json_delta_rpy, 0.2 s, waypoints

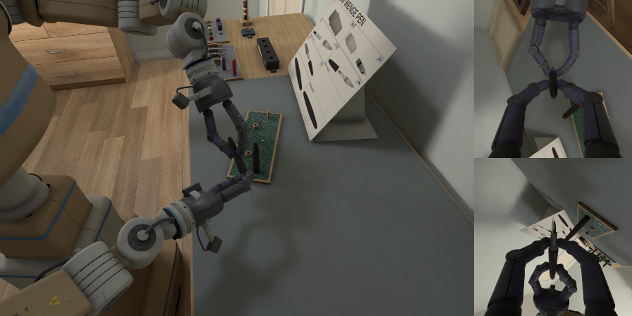R 579 -29 113, 67 72 -20, -64 42 -64, 6, tips 0 -11 146, 0 12 145. L 558 9 157, 38 -56 -74, -73 32 -61, 9, tips 0 14 145, 0 -12 146. Base. Camera 601 -396 560, -7 69 -72, 100 5 -5

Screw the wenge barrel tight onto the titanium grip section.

{"right": {"position": {"x": 0.1, "y": -0.1, "z": -0.3}, "grip": 0.00, "thumb": {"thumb_x": 0.0, "thumb_y": 20.3, "thumb_z": -10.4}, "index": {"index_x": 0.0, "index_y": -28.6, "index_z": -15.6}}, "left": {"position": {"x": -0.6, "y": 0.3, "z": 0.1}, "rotation": {"roll": 12.7, "pitch": -12.6, "yaw": -21.7}, "grip": 0.00, "thumb": {"thumb_x": 0.0, "thumb_y": -8.5, "thumb_z": -3.6}, "index": {"index_x": 0.0, "index_y": 13.0, "index_z": -5.1}}}
